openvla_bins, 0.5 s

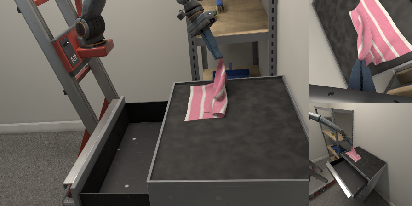R 248 -186 1411, 44 89 -8, -42 29 86, 2. Camera 1570, -14 -89 -43

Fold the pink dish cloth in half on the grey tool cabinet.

78 153 162 128 128 128 6
